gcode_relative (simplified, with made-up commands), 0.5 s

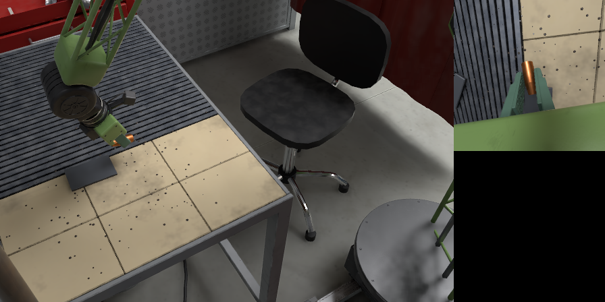R 921 148 55, -20 -35 -92, -73 67 -9, 19. Camera 580 884 836, 9 -68 -73, -99 -12 0

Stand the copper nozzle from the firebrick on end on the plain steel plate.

G91 G1 X20.8 Y17.5 Z14.4 A11.8 B-15.5 C-4.0 S0.0
